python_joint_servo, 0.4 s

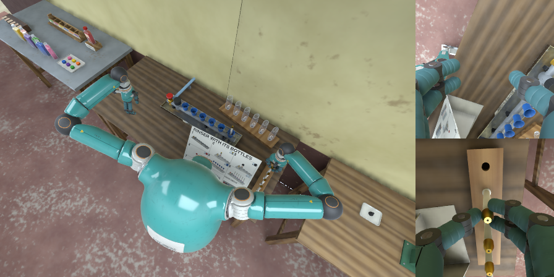R joints 79 96 -75 123 -86 74 -34, 371 -355 121, 0 0 -100, -18 -98 0, 7, tips 0 -12 146, 12 12 147, -12 12 147. L joints 87 122 -61 114 -64 97 32, 298 470 315, 0 0 -100, 97 24 0, 56, tips 0 37 145, 12 -36 147, -12 -36 147. Torso joints 469. Base. Camera -178 -160 1219, 45 18 -88, 41 -91 3
right.servo_j([1.370, 1.671, -1.313, 2.139, -1.501, 1.283, -0.601])
right.gripper.move(0.007)
right.move_thumb(0.000, -0.012, 0.146)
right.move_index(0.012, 0.012, 0.147)
right.move_middle(-0.012, 0.012, 0.147)
left.servo_j([1.519, 2.125, -1.063, 1.997, -1.117, 1.696, 0.555])
left.gripper.move(0.056)
left.move_thumb(0.000, 0.037, 0.145)
left.move_index(0.012, -0.036, 0.147)
left.move_middle(-0.012, -0.036, 0.147)
torso.move(0.469)
base.move(0.000, 0.000, 0.000)

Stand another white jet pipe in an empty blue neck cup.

right.gripper.move(0.000)
right.move_thumb(0.000, -0.009, 0.145)
right.move_index(0.012, 0.009, 0.146)
right.move_middle(-0.012, 0.010, 0.146)
left.move_index(0.012, -0.036, 0.146)
left.move_middle(-0.012, -0.036, 0.146)
